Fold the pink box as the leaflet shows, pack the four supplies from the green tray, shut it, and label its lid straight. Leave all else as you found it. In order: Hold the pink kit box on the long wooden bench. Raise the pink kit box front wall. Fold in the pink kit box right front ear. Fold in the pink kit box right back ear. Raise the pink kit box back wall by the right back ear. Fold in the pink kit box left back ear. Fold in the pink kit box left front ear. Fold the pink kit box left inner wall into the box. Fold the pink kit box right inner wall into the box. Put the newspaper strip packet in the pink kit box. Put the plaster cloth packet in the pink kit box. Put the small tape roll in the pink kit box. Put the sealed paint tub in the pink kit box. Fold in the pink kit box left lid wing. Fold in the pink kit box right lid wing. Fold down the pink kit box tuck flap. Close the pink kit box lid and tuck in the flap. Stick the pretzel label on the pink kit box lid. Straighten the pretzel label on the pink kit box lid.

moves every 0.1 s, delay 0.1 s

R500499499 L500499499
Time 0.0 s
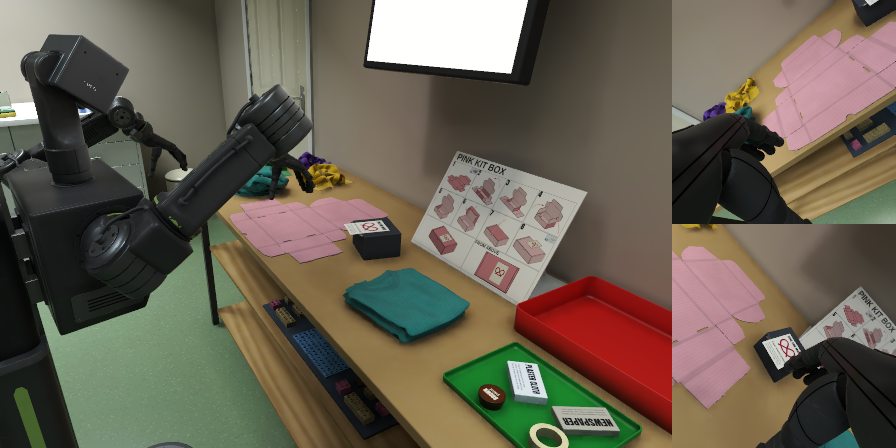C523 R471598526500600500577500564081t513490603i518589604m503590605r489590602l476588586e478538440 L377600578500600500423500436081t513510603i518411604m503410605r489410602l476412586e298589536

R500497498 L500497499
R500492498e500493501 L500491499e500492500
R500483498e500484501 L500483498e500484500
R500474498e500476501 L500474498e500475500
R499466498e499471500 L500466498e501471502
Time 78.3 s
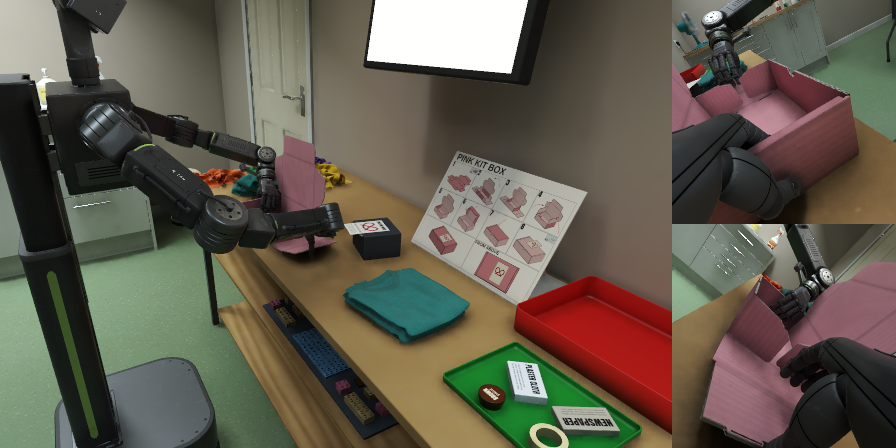C523 R479644552488594532466466587067t512499604i518578605m503578605r489578602l477577591e442595469 L435650620476594474452512587003t516467603i518451605m504452604r489453601l477453591e368586643

R484459525 L498504498506499505500
R482457528500500500500
R479458533t501506501
R477461536t501507501
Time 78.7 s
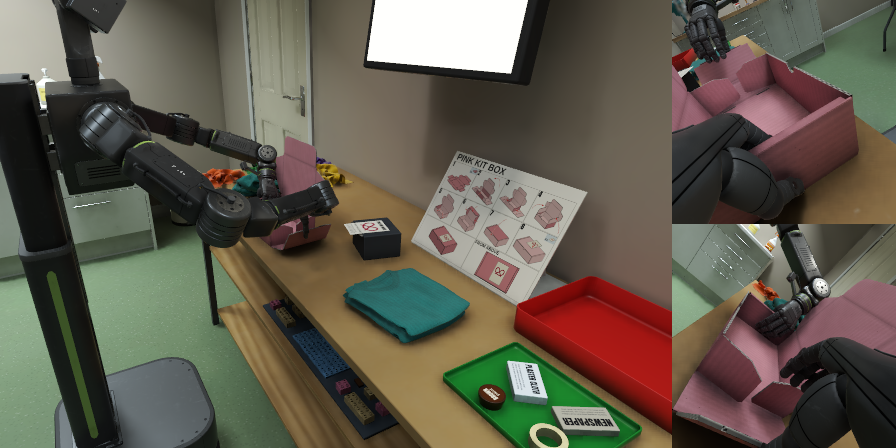C523 R474632559488594532466466588069t512497604i518578605m503578605r489578602l477578591e444592469 L435650620472594480451505587003t516467602i518451605m504452604r489453601l477453591e369585644

R475467540
R473473543t500507501
R472482546e509499526
R471492546t500506500e508502529
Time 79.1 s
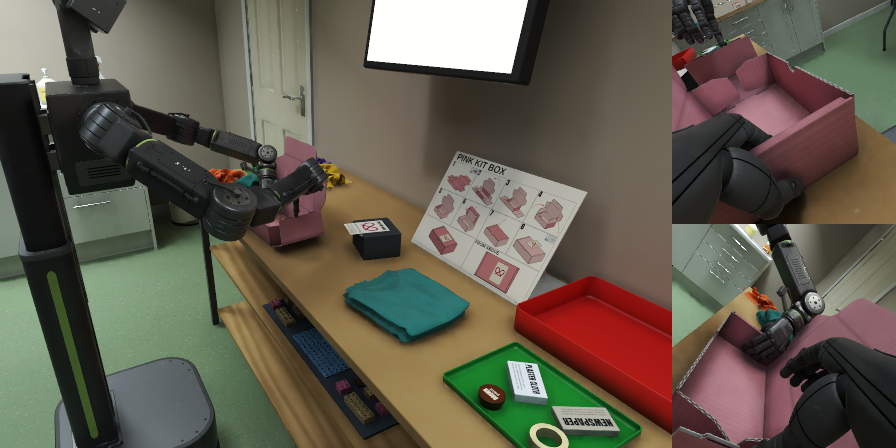C523 R467622571488594531466466588065t513501605i518578605m503578605r489578602l477578591e447590473 L435650620472594480451504587003t516467603i518451605m504452604r489453601l477453591e369584644

R473506544t500500499
R475519539t500497500
R481530530t500496500
R488533517
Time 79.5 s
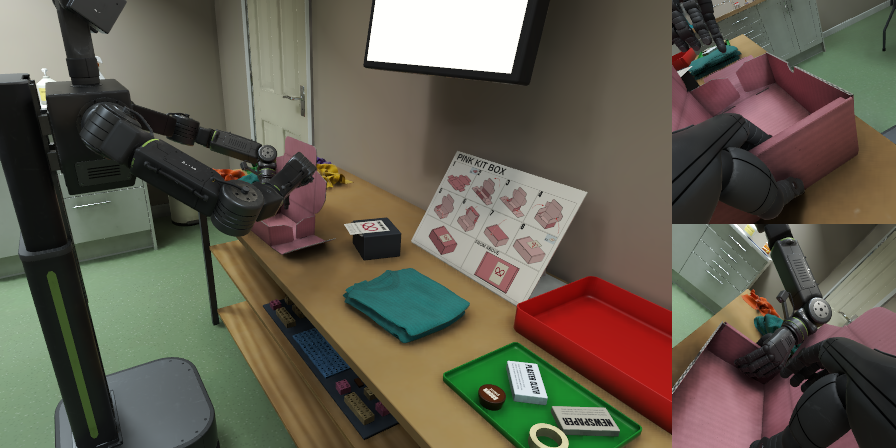C523 R459624585487594532466466588064t513502605i518578605m503578605r489578602l477578591e448591481 L435650620472594480451504587003t516467603i518451605m504452604r489453601l477453591e369585644

R499510500498500499500
R510482483495500498500
R519462468492500497500
R525459457491500496500
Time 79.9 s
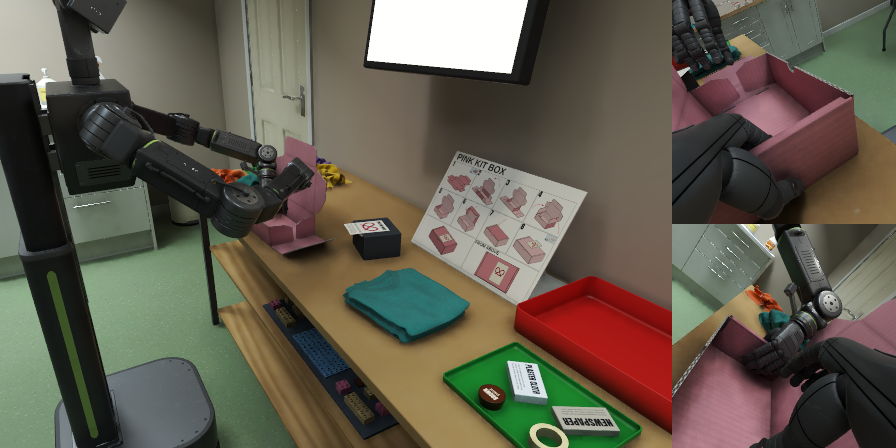C523 R459627585489595529465469588065t513501605i518578605m503578605r489578602l477578591e448593484 L435650620472594480451504587003t516467603i518451605m504452604r489453601l477453591e369585644

R529467448492501497500e506470467
R532479441493503497500
R532492435495505499500
R531501433497508499500
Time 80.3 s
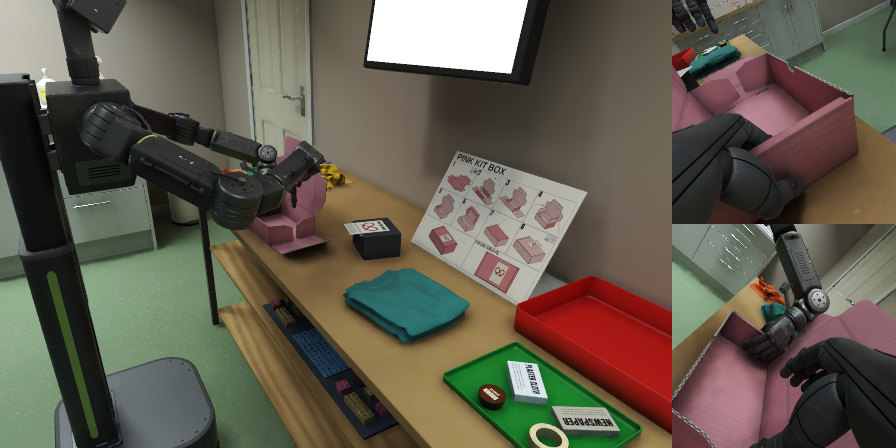C523 R468617569493597521466477591065t513501605i518578605m503578605r489578602l477578591e450585474 L435650620472594480451504587003t516467603i518451605m504452604r489453601l477453591e369585644

R530508431498509500500
R528511434499510500500
R520509451
hold
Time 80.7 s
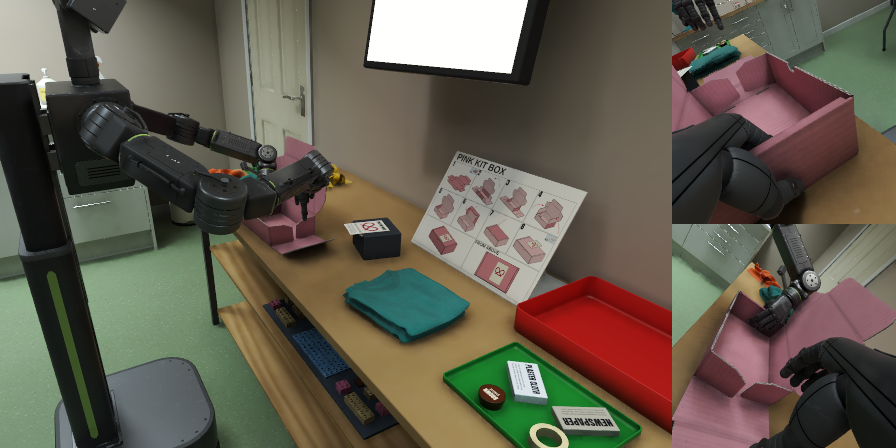C523 R478619548495598520475479594065t513501605i518578605m503578605r489578602l477578591e446581460 L435650620472594480451504587003t516467603i518451605m504452604r489453601l477453591e369585644

hold
R501500497
hold
hold
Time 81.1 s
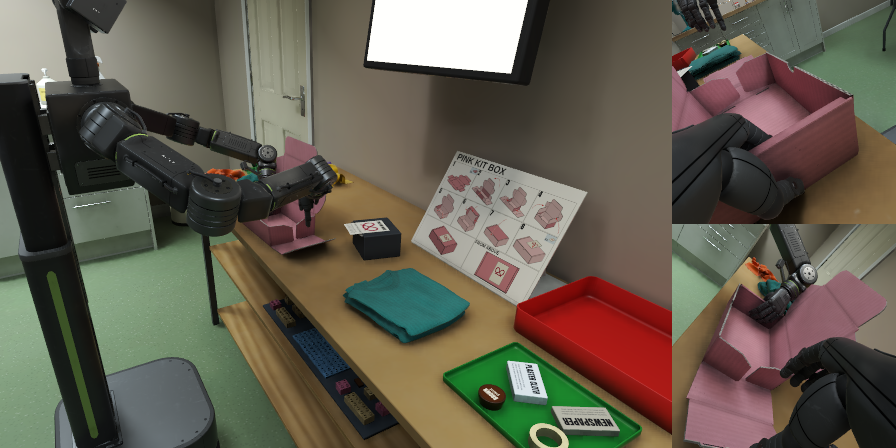C523 R480620544495598520477479595065t513501605i518578605m503578605r489578602l477578591e444580456 L435650620472594480451504587003t516467603i518451605m504452604r489453601l477453591e369585643

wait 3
R498499500
hold
R499499500500501500500
R499500500
hold
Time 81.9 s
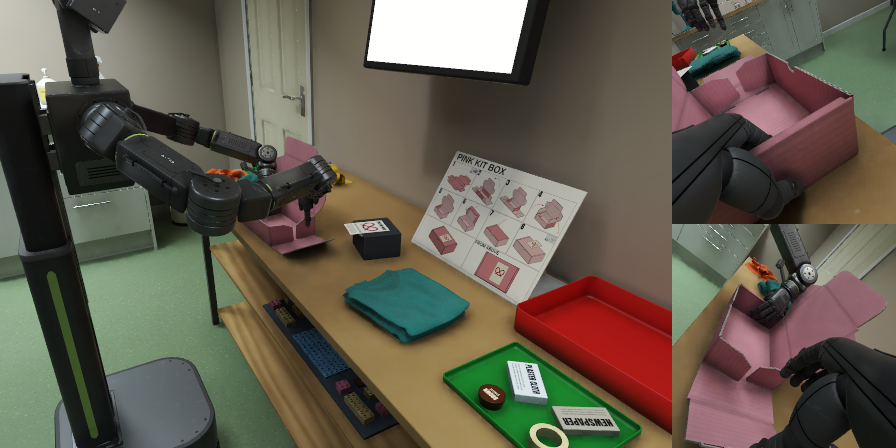C523 R480620544495598520477479595065t513501605i518578605m503578605r489578602l477578591e444579456 L435650620472594480451504587003t516467603i518451605m504452604r489453601l477453591e369585643

hold
hold
R487511508495495498500
R475523516491490497500
R466532523486486495500e510510523
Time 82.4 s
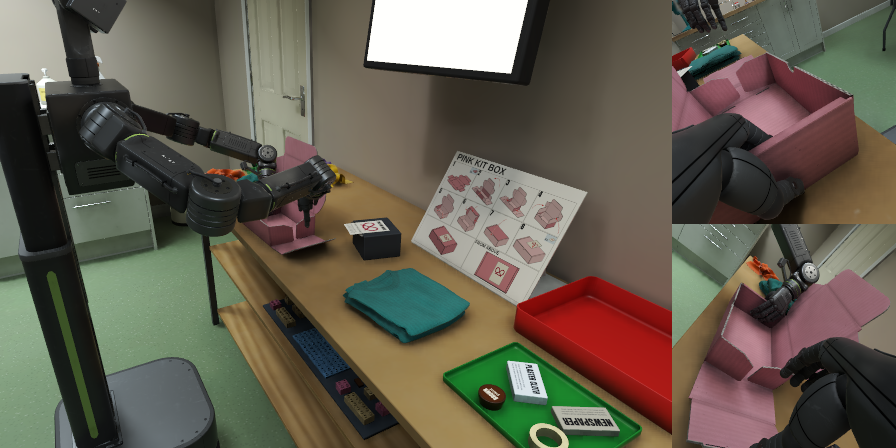C523 R478622544496598518475481595065t513501605i518578605m503578605r489578602l477578591e444580456 L435650620472594480451504587003t516467603i518451605m504452604r489453601l477453591e369585643

R465536525484486495500e511511528
R473538523483489494500e512511532
R483537520483492494500
R490531524
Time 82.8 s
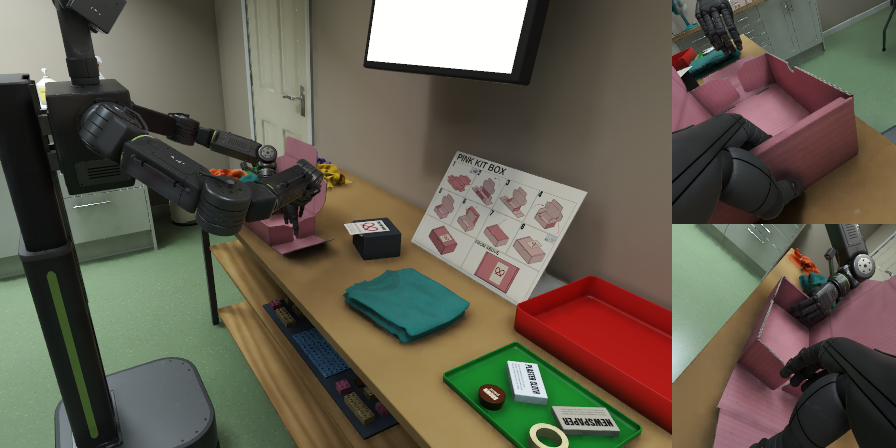C523 R469633551499600501462499592065t513501605i518578605m503578605r489578602l477578591e446583463 L435650620472594480451504587003t516467603i518451605m504452604r489453601l477453591e369585644

R493523529495498497500
R489515533502500500500
R483509533506500502500
R474505528506500502500
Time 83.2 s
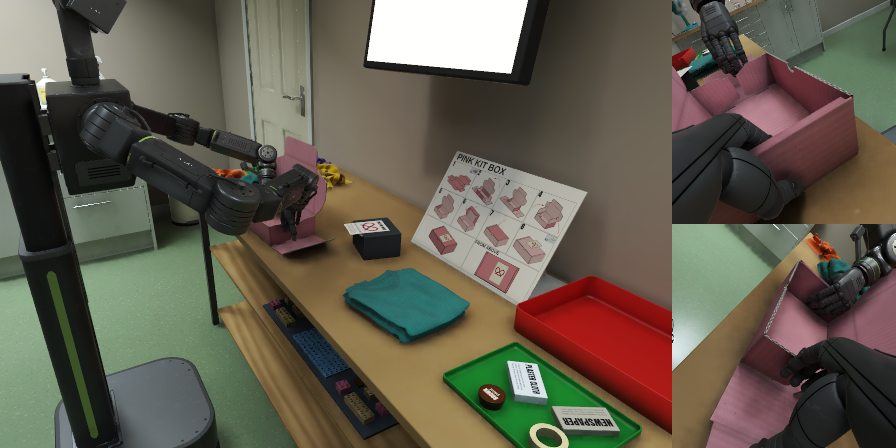C523 R466640559502600495460505591065t513501605i518578605m503578605r489578602l477578591e448587473 L435650620472594480451504587003t516467603i518451605m504452604r489453601l477453591e369585644

R469502521
R467501513
R470500506
R478500502
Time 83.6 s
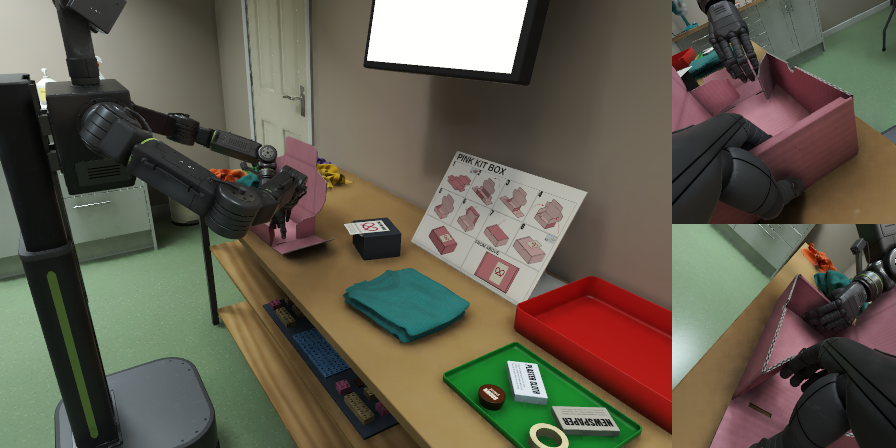C523 R457641566501600500460501591065t513501605i518578606m503578605r489578602l477578591e448590475 L435650620472594480451504587003t516467603i518451605m504452604r489453601l477453591e369585644

hold
hold
R500498499501500501500 Lt502464475i499524487m500512494r501504499l500501500
R515487497503500502500
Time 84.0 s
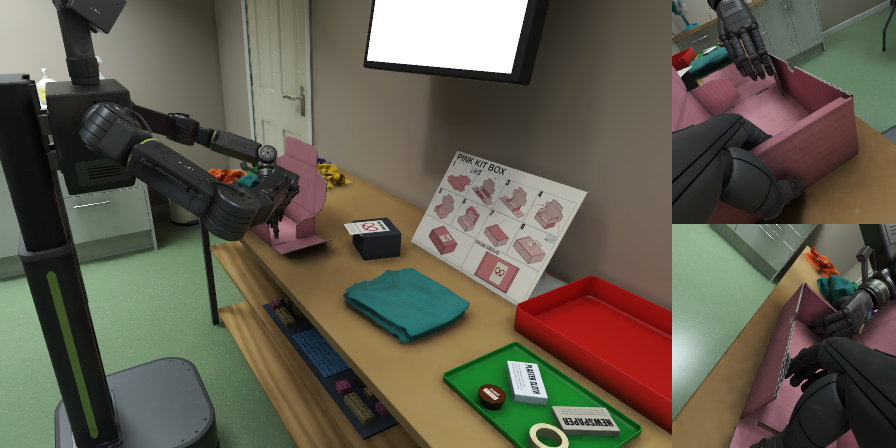C523 R453642566501600500460500591065t513501605i518578606m503578605r489578602l477578591e447591474 L435650620472594480451504587003t516467603i518451605m505452604r489453601l477453591e369585644

R530475492505500503500i500501499
R541466484509500504500
R546466476511500504500
R550477469514500505500
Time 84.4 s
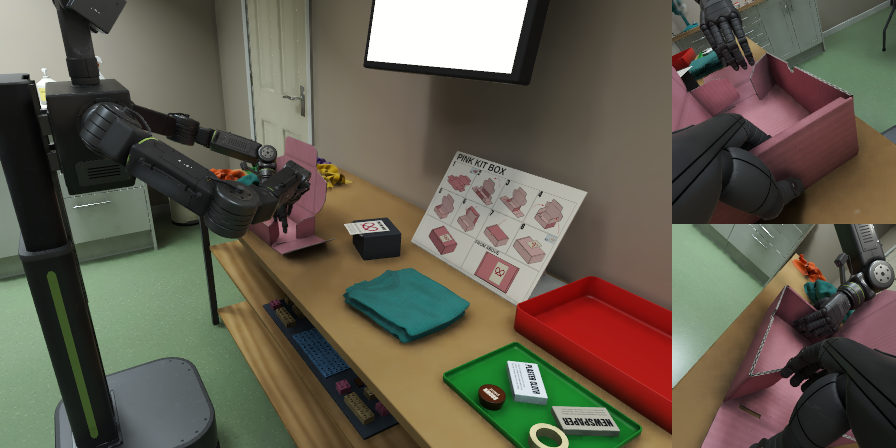C523 R462635564497600506460494591065t513501605i518578605m503578605r489578602l477578591e448589473 L435650620472594480451504587003t516467603i517452605m506452604r490453602l477453591e369585644

R553490466515500506500i500500501
R550505467515500506500
R544516470514500506500
R532528474512500505500i500499500e497512509
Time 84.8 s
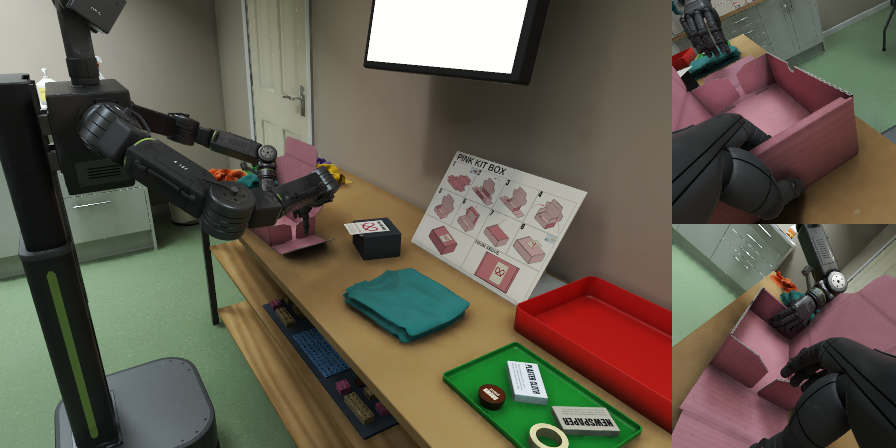C523 R477631554491597521460477589065t513501605i517579605m503578605r489578602l477578591e447588469 L435650620472594480451504587003t516467603i517452605m506452604r490453602l477453591e369585644

R522535479510500504500
R512529486
R505518493 Lt503464474i499524487l501502500
hold
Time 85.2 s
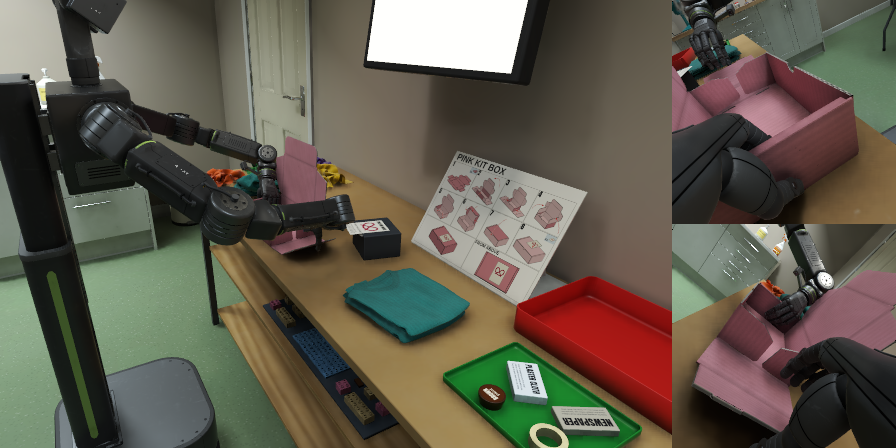C523 R485640548486594531462466586065t513501605i517578605m503578605r489578602l477578591e445592472 L435650620472594480451504587003t516467603i517452605m506452604r490453602l477454591e369585644

hold
hold
hold
R495505506
R490509513
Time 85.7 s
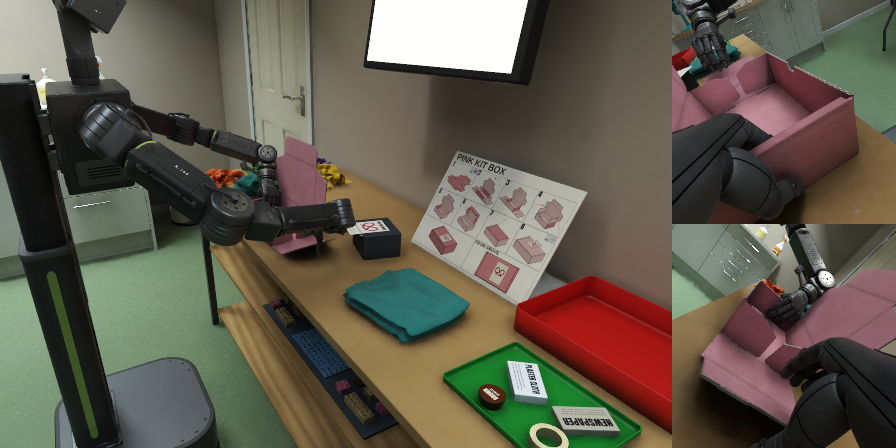C523 R485642548486594531462466586065t513501605i517578605m503578605r489578602l477578591e445592472 L435650620472594480451504587003t516467603i518452605m506452604r490453602l477454592e369585644

R485506521
R483497524
R483484524
R485474522
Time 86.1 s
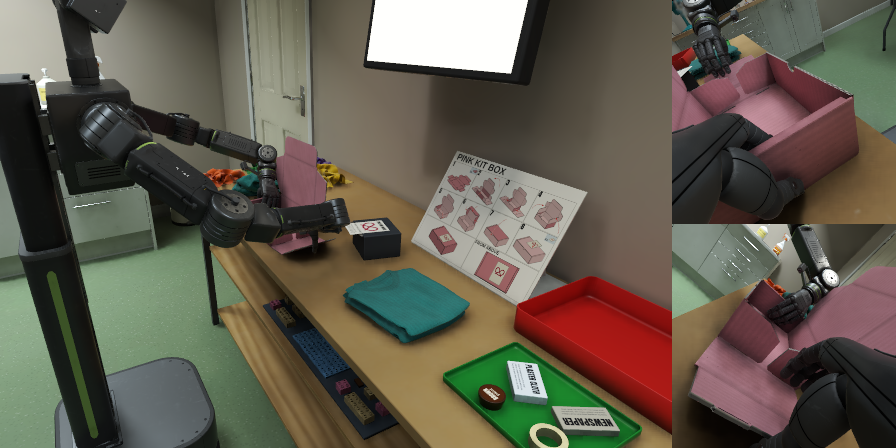C523 R481643554486594531462466586065t513500605i517578605m503578605r489578602l477578591e445594473 L435650620472594480451504587003t516467603i518452605m506452604r490453602l477454592e369585644

R485467522
R484465523
R482467525
R481469528t500501500e507491505
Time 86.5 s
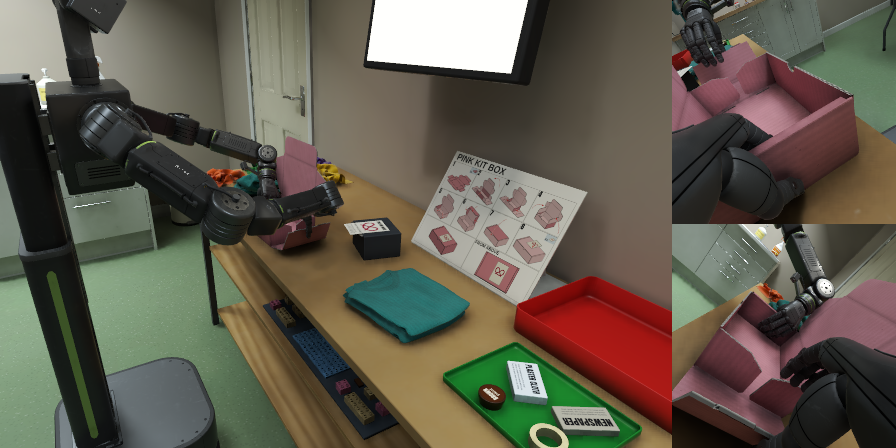C523 R476634561486594531462466586066t513500605i517578605m503578605r489578602l477578591e446592473 L435650620472594480451504587003t516467603i518452605m506452604r490453602l477454592e369585644

R479473531
R479477531t500502500
R484483524t500503500
R490490514
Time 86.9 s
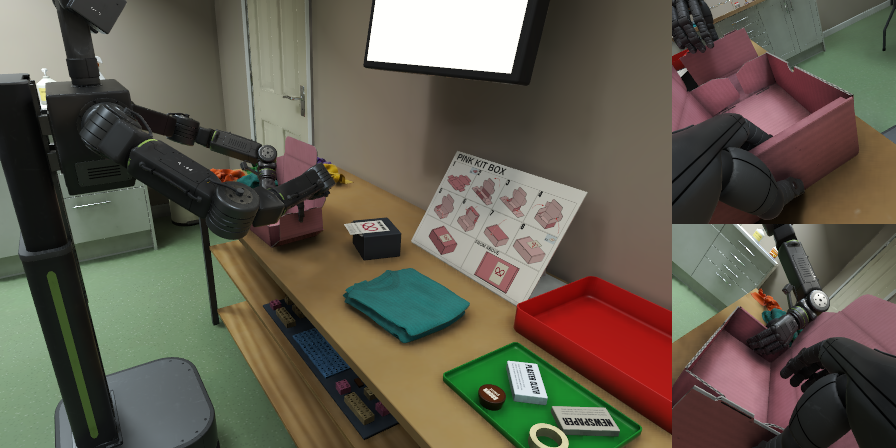C523 R470626570486594531462466586067t513499604i517578605m503578605r489578602l477578591e448590475 L435650620472594480451504587003t516467603i518452605m506452604r490453602l477454592e369585644

Rt500504500
hold
hold
hold
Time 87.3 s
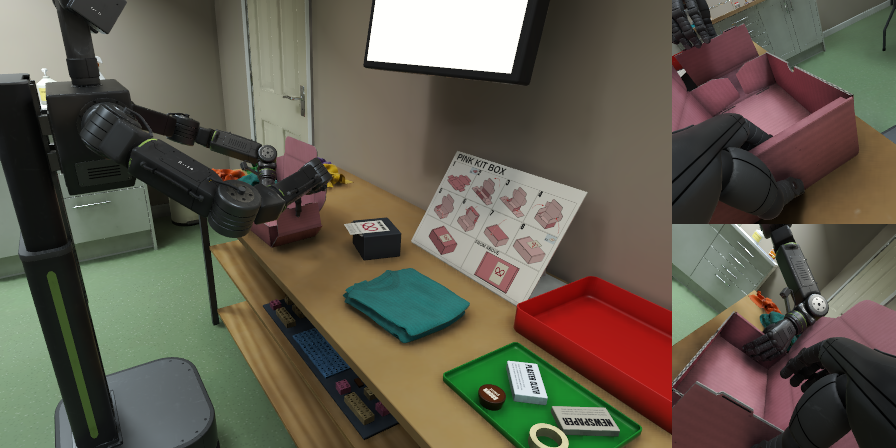C523 R469624572486594531462466586065t513500604i517578605m503578605r489578602l477578591e448589476 L435650620472594480451504587003t516467603i518452605m506452604r490453602l477454592e369585644

R492498511
R485497522t500503501
R478498532
R476501535
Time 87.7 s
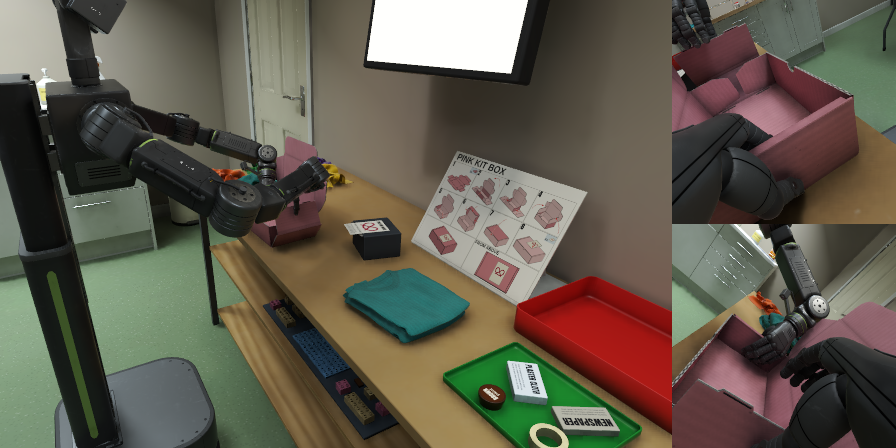C523 R466624575486594531462466586065t513500604i517578605m503578605r489578602l477578591e448590477 L435650620472594480451504587003t516467603i518452605m506452604r490453602l477454592e369585644

R476508535
R479515532
R484524524t500501500
R490526514e496510513
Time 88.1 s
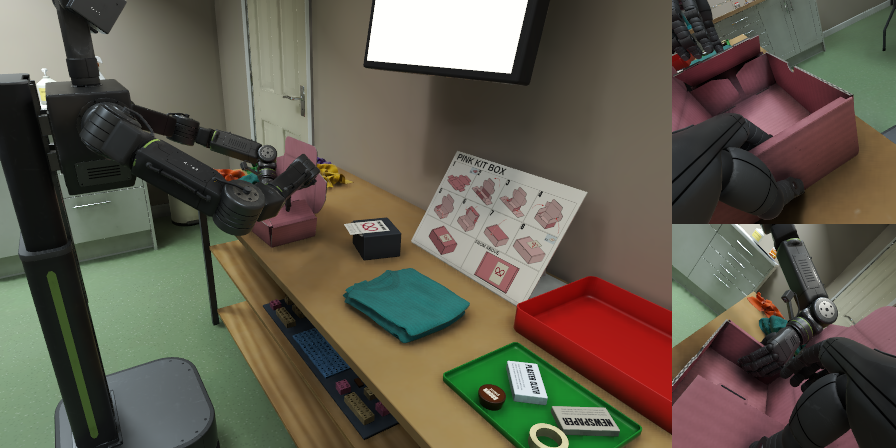C523 R459626586486594531462466586063t513503605i517578605m503578605r489578602l477578591e449592484 L435650620472594480451504587003t516467602i518452605m506452604r490453602l477454592e369585644

R500505499498500499500t499499500
R510479483496501498500 Lm498512493r500505498l501502499
R520460469493500497500t499497500
R527458458492501496500
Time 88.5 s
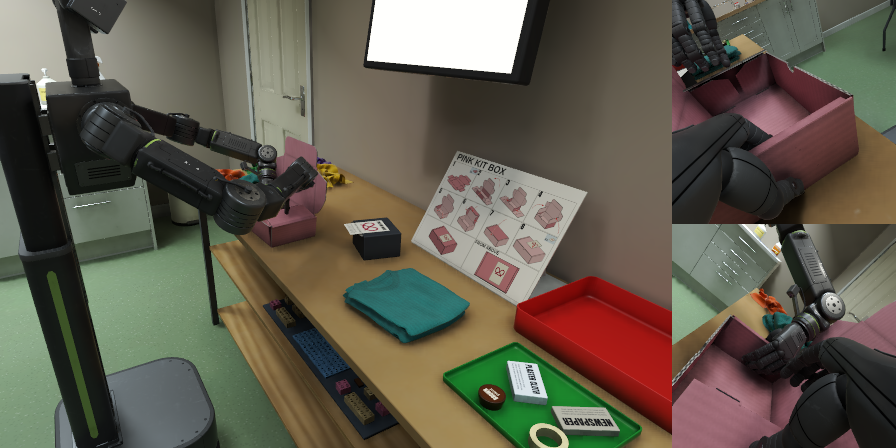C523 R460627585487595528462469587063t513502605i517578605m503578605r489578602l477578591e449593486 L435650620472594480451504587002t516467602i518452605m503452604r489453602l477454592e369585644

R532467450492501497500t500499499 L498504500m502509496r501505498
R534478443493503497500
R535491438495505498500e495482460
R534501434497508499500e491485457
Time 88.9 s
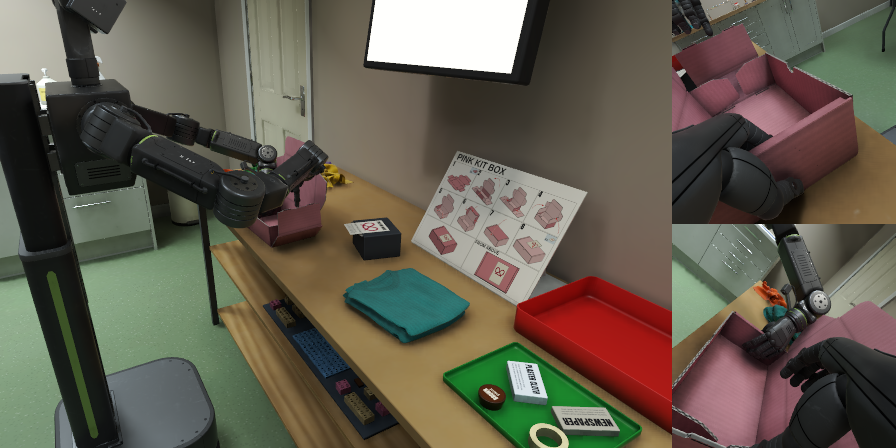C523 R470617570491597521462477590065t512501604i517578605m503578605r489578602l477578591e451585477 L435650620472594480452504587003t516467602i518452605m502452604r490453602l477455591e369585643

R533508432498509500500
R531511435499510500500
R522509452 Lm502510495
R512505472
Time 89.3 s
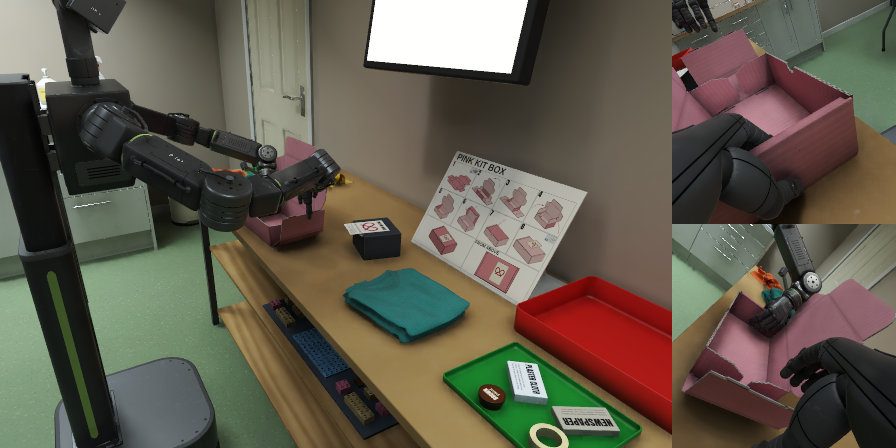C523 R480619550494598520471479593065t512501604i517578605m503578605r489578602l477578591e448581463 L435650620472594480452504587003t516467602i518452605m502452604r490453602l477454591e369585643

R504502489500502500500
hold
hold
hold
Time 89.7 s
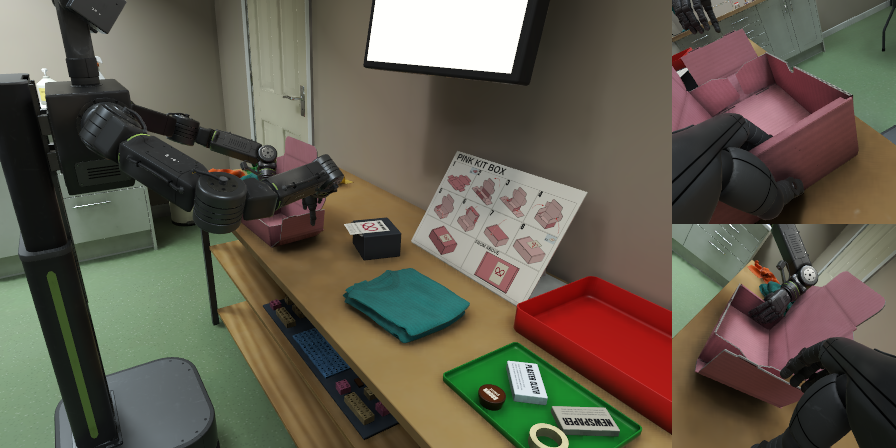C523 R482620545494598520473479594065t512501604i517578605m503578605r489578602l477578591e446580459 L435650620472594480452504587003t516467602i518452605m503452604r490453602l477454591e369585643

R500501499501500500500t500505501i500498500m500497500r500497500l500497501
R501504498502500500500t500506501i500495500m500495500r500495500l500496501 Lm501511494l500501500
R501510498503500501500t500506500m500495500r500495500
R501516498505500502500t501500500i501500500m501500500r500496500
R499526501507500502500t501511499i500495500m500497500
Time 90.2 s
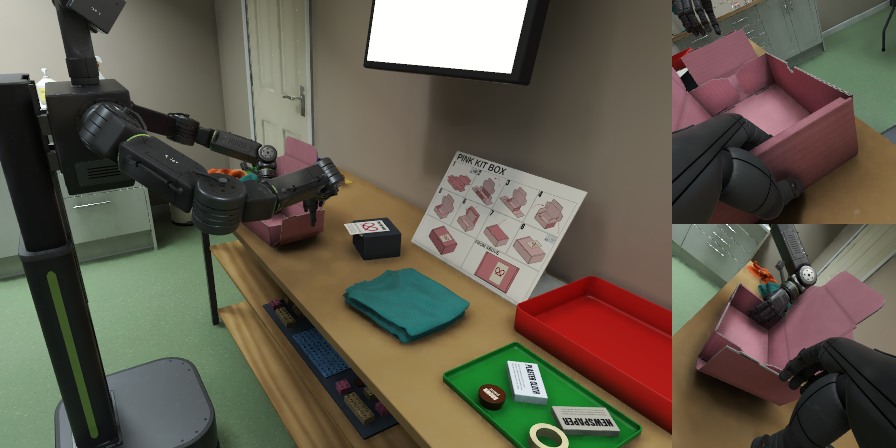C523 R483622545494597523474477594055t512506605i517574605m503573605r489574602l478572593e445580459 L435650620472594480452504587002t516467602i518452605m501453604r490453602l477454592e369585643

R497533504509499502500t500501500i500498500m500498500l499502499
R491530514512497503500t500510500i500494500m500496500
R485522524514495504500t500496500i500501500m500499500l499503499
R482511531515492505500t500496500i500501500
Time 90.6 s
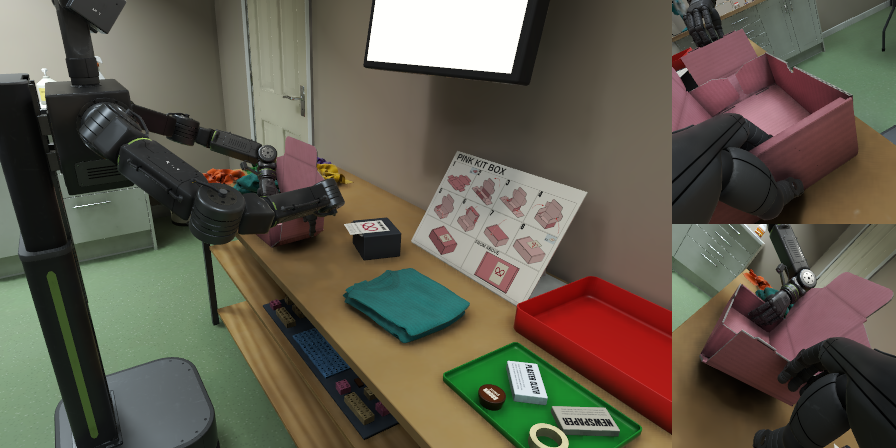C523 R482631547490594532473467590045t513512605i518570605m503571605r489572602l478571593e444586460 L435650620472594480452504587002t516467602i518452605m501453604r490453602l477454592e369585643

R480503535516489506500m500501500e501521527
R480500536517488506500e502520532
R480500536518487507500e501521536
R478503539518488508500e499523540
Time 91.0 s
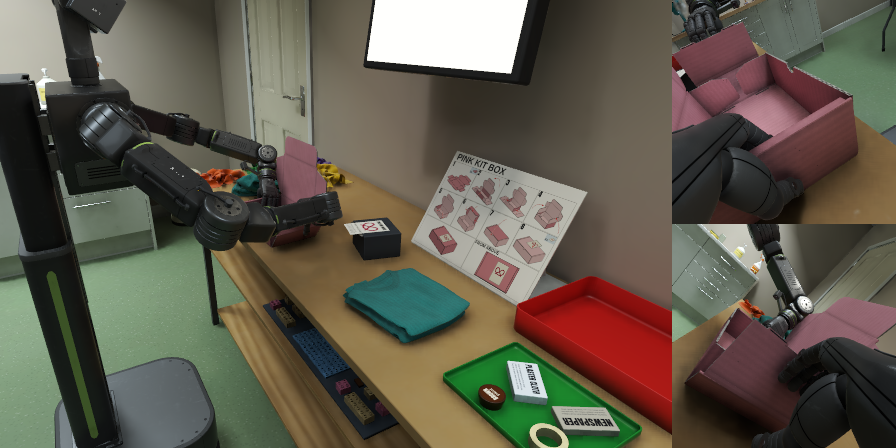C523 R475632558480587546466450580052t513507605i518571605m503571605r489572602l478571593e443593468 L435650620472594480452504587002t516467602i518452605m501453604r490453602l477454592e369585643

R477505539518489508500
R482505531513493506500
R489503518508496504500
R495501508
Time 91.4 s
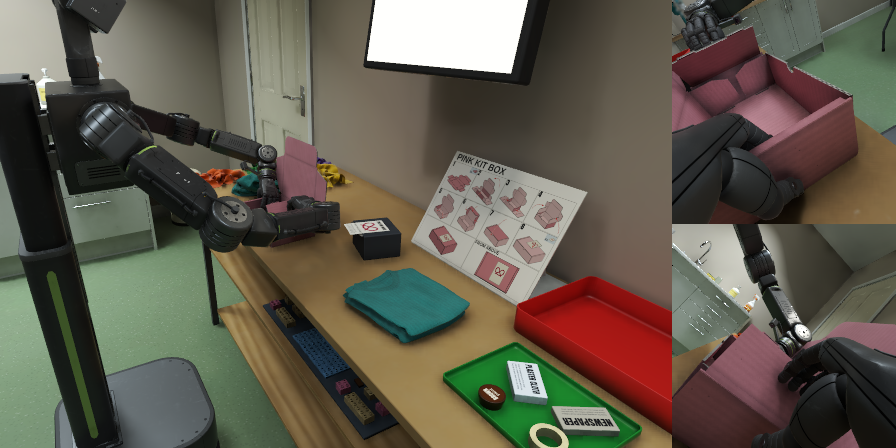C523 R469633569468576557463435566052t513507605i518571605m503572605r489572602l478571593e442600479 L435650620472594480452504587002t516467602i518452605m501453604r490453602l477454592e369585643

hold
Ri500501500
hold
R499500502499500499500t500503500i500498500m500497500r500497500l499502499
R495505510495500497500t500505500m500499500r500495500l499498499
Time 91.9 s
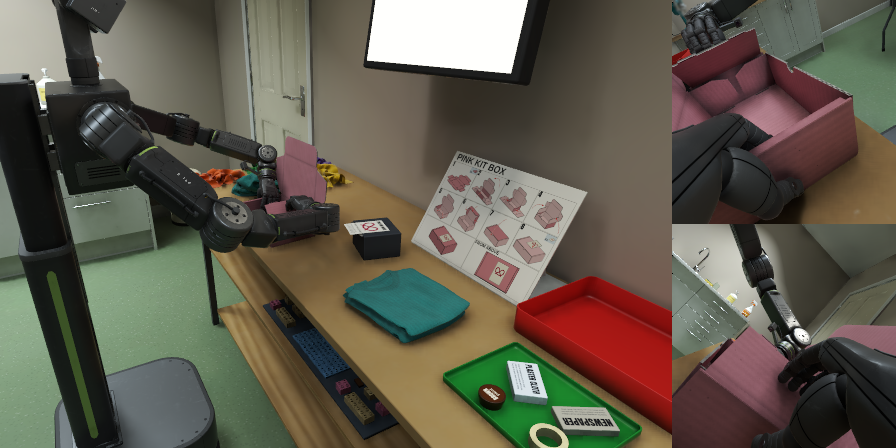C523 R468633570467574558463433564052t513507605i518571605m503572605r489572602l478571593e442601481 L435650620472594480452504587002t516467602i518452605m501453604r490453602l477454592e369585643

R491509518490500494500t501521497i500489499m500495499
R489511520485500492500t503537489i499480497m500490498 Lt503464475m503512494r500504499l499501499
R490510517481500489500t504540484i499476494m500486497
R493507513478500488500t499485502i500505501m500501501
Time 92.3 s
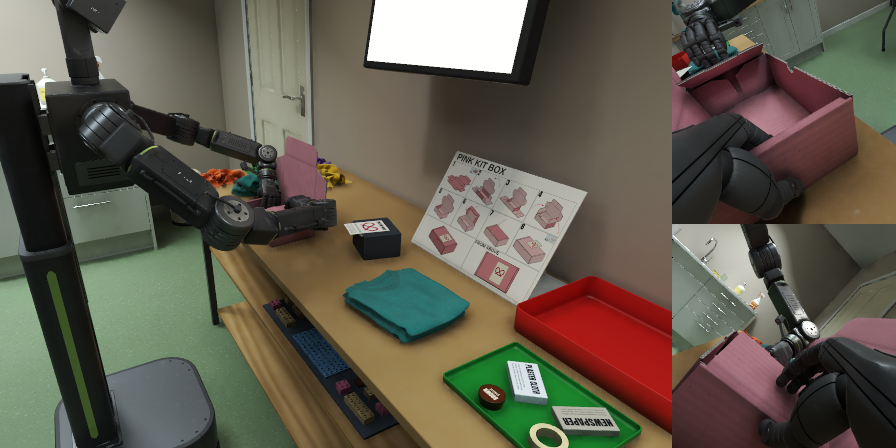C523 R466635574470580552460440569026t514525602i517562605m503566604r490567602l477569592e443600483 L435650620472594480452504587002t516467603i518452605m501453604r489453602l476454592e369585643

R492506512477500487500t499479503i501513502 Lt502463474m502510494r501504498l500501500
R493508512477500487500t499475503i501517502e515479509
R495508508477501487500t500485501i501510501 Lm500509495l501501500
R497507505477501487500t500499500i500501500
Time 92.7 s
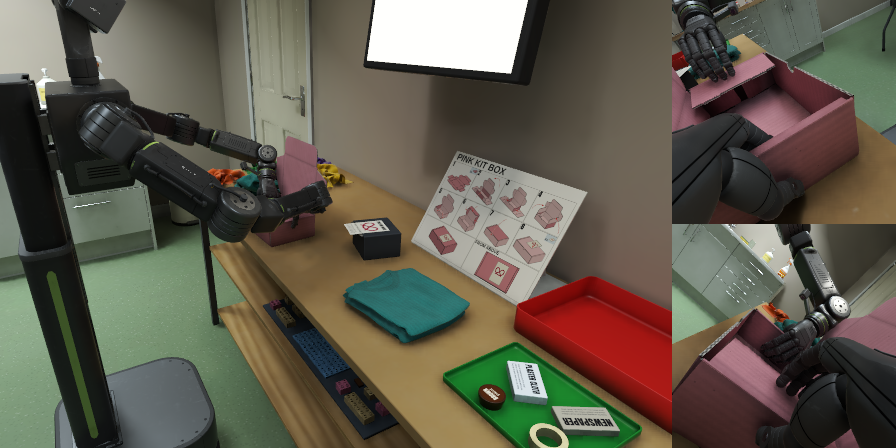C523 R465638577481593532453463581044t513510604i518567605m503566605r490567602l477569592e447595484 L434650620472594480451504587003t516468603i518452605m505453604r490454602l476455591e369585643

R497509504477500487500t500505500i500497500
R497511504477500487500t500507500i500496500
R498512503478500487500m500500501
R499509502483500490500i500499500
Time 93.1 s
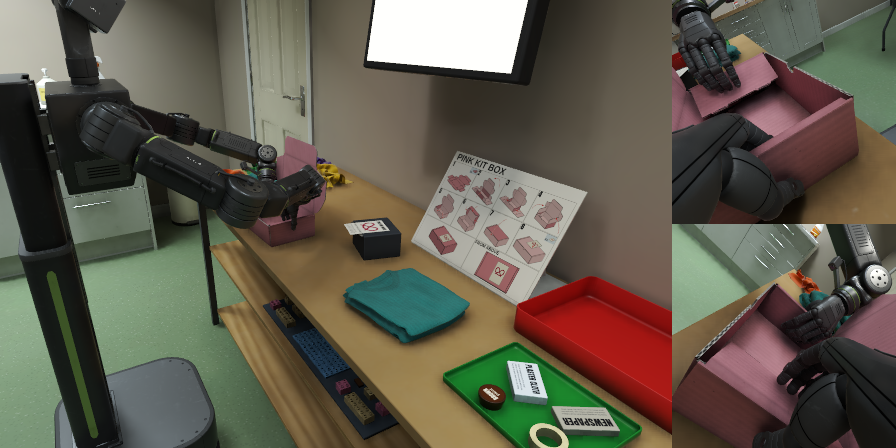C523 R464641578495599509450490586045t513510604i518568606m503567605r490567602l477569592e451589488 L434650620472594480451504587003t516468603i518452605m502453604r490454601l476455591e369585643

Ri500499500r500498500l500498500
Rt500506500i500496500m500498500r500495500l500494500
Rt500508499i500496499
hold
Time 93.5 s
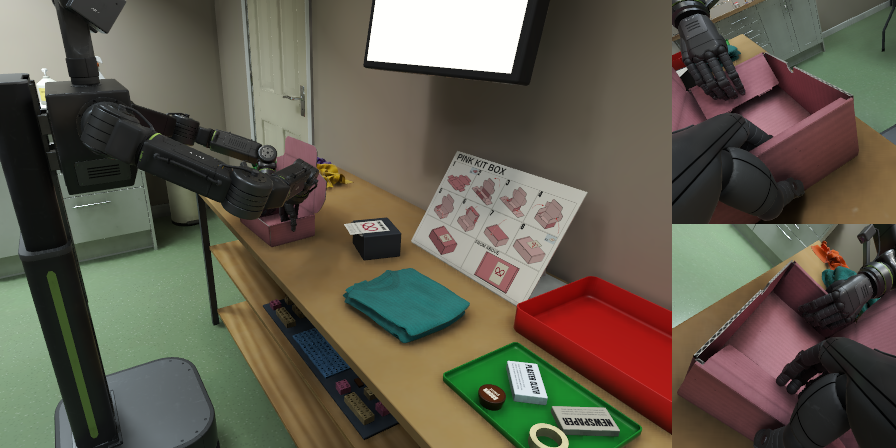C523 R464643578504600494450507586043t513512605i518566606m503568605r490565602l477567592e452587492 L434650620472594480451504587003t516468603i518452605m502453604r490454601l476455591e369585643

Rt500508499i500496499m500496499r500499500l500498500 Lm502510495r500503499l502500500
Rt500505499i500498500l500498500
Rt500504500i500499501m500497500
R500501498t501511499i499496500m500496500r500498500 Lm500509496l501502499
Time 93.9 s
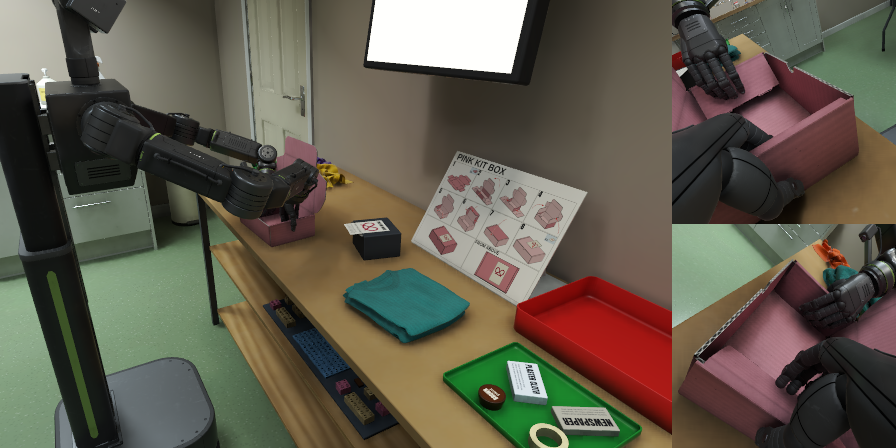C523 R464643578504600494450507586039t513513604i518564605m503567605r490564602l477563592e452587493 L434650620472594480451504587003t516468603i518452605m504453604r489454602l477455592e369584643

R499503495500498500500t501513498i499495499
R498506492499497500500t501515497i500493499m500494499l500499500
R498507490499496500500t501516497i500493499m500493499r500498499l500498500
R497508489499495500500t502515497i500493499r500498499 Lm501510495l500501500
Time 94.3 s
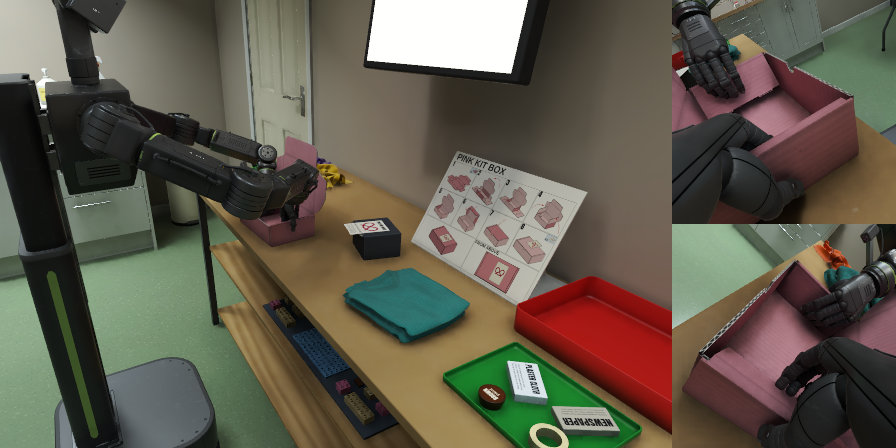C523 R464643577504600494449507586034t512517604i517562605m503564605r489562602l477562592e452587492 L434650620472594480451504587003t516468603i518452605m503453604r489454602l477455591e369584643

R497508489499496500500t503515497i500492499m500494499r500498500l500497500
R497507491499496500500t504514497i500491498m500494499l500497500
R498505493500497500500t503514497i500490498m500494499r500499500l500496500
R498504494t503513497i500489498m500494499r500498500
